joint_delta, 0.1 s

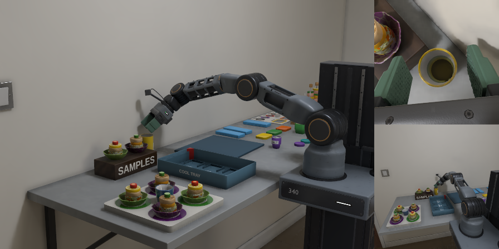R joints 91 64 44 51 54 99, 169 -707 134, 63 -42 -66, -56 -83 0, 68. Torso joints 511. Base. Camera 1643 626 609, -77 -59 -23, -61 79 1

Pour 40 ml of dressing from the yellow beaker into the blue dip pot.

R496517510514482478500 B500500500
